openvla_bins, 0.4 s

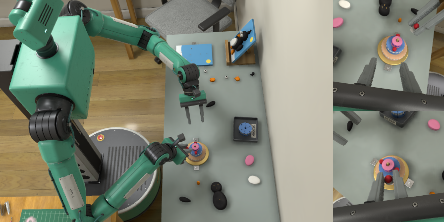R 87 157 1526, 59 -1 81, 63 63 -45, 17. L 127 39 1567, 17 94 30, -99 16 4, 45. Base. Camera 1521, -11 -50 -86

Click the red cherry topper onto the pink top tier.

131 126 132 128 128 128 0 132 99 132 128 128 128 105 128 128 128
